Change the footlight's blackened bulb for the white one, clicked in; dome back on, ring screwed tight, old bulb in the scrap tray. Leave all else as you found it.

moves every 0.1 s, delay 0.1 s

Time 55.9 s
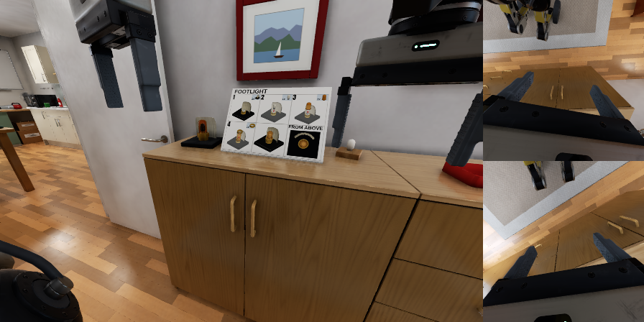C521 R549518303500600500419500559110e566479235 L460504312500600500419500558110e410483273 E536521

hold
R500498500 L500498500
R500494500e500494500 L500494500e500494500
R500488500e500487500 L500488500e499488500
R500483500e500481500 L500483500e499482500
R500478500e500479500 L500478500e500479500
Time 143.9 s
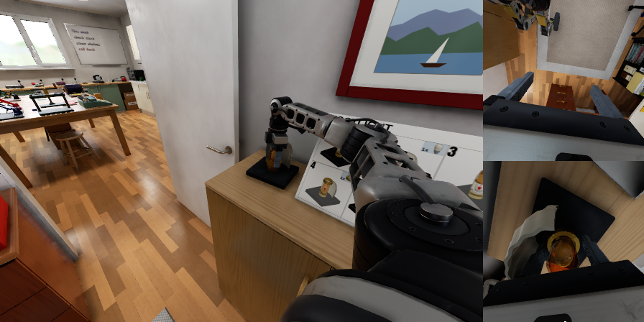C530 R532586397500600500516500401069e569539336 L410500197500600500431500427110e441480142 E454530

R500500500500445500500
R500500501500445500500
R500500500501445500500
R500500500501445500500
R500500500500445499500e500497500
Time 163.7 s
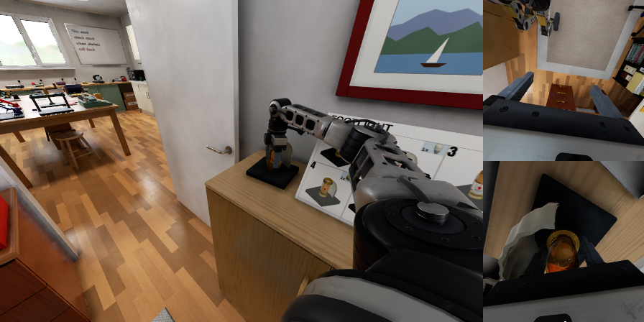C530 R532587397499600500509500400058e569540336 L410500197500600500431500427110e441480142 E454530

hold
hold
hold
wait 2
R500493500
R500482499
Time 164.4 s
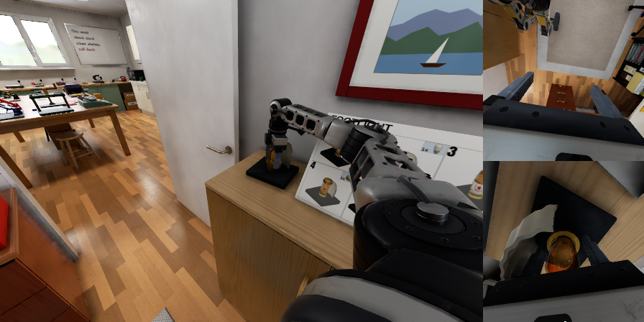C530 R532587397499600500506500400069e569540336 L410500197500600500431500427110e441480142 E454530

R500469499
R500460500
R500454500500500499500
R499453498
R494456493500498500500
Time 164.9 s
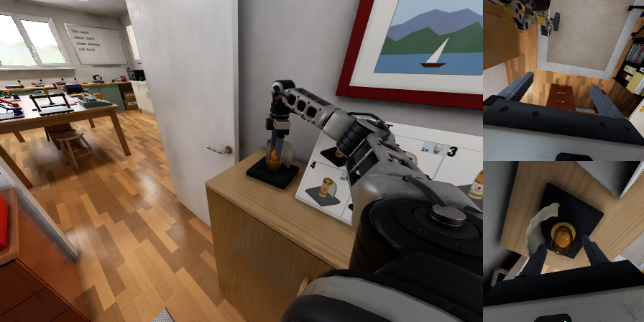C530 R532571397500600500506500400069e567536337 L410500197500600500431500427110e441480142 E454530

R488461486500493500500e495481501
R481468479500488499500e501477498
R476474473500486499500e504477496
R476481474499487500500e503481496
R481487480499490501500e502486497
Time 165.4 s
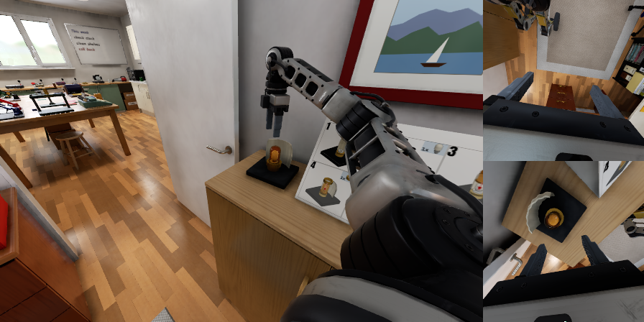C530 R524551388501600501521501402069e565526337 L410500197500600500431500427110e441480142 E454530

R488492487499493500500
hold
hold
hold
hold
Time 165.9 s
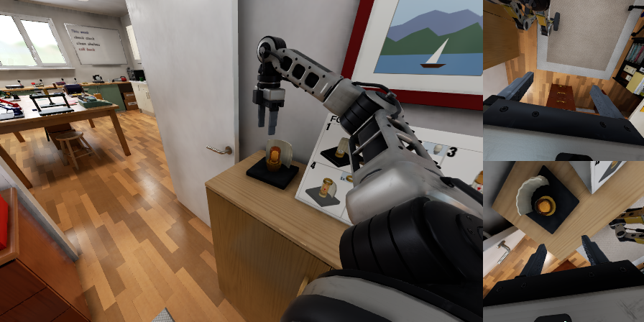C530 R519547382501600500531500405069e565523336 L410501197500600500431500427110e441480142 E454530

R499500500
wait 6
R499500501
hold
R500500500
hold
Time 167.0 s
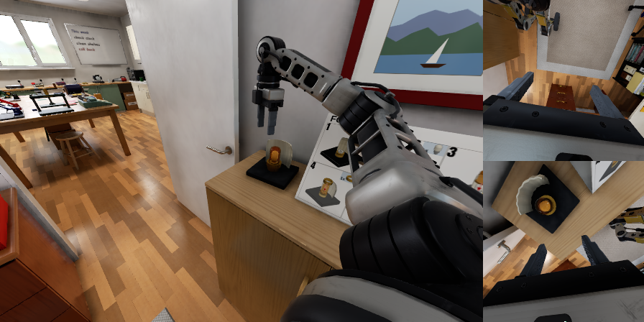C530 R519547382500600500531499405069e565523337 L410501197500600500431500427110e441480142 E454530

hold
hold
hold
hold
hold
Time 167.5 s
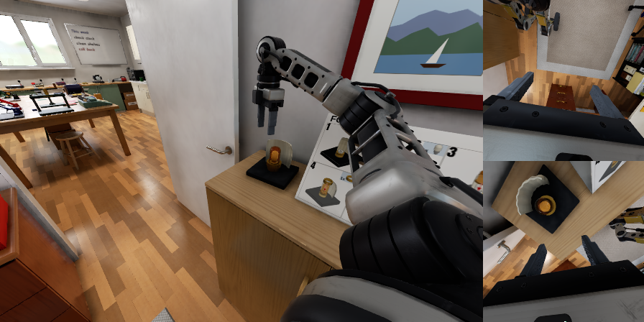C530 R519547382500600500531499405069e565523336 L410501197500600500431500427110e441480142 E454530

hold
hold
hold
hold
hold
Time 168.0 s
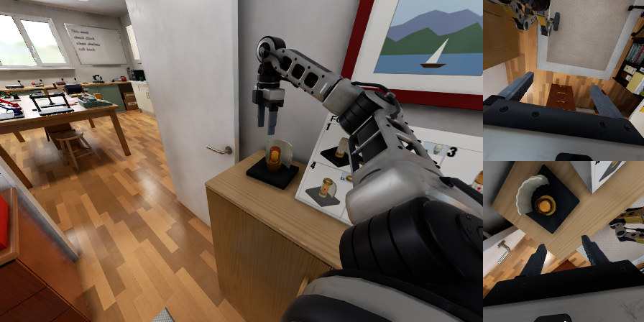C530 R519547382500600500531499405069e565523337 L410501197500600500431500427110e441480142 E454530

done
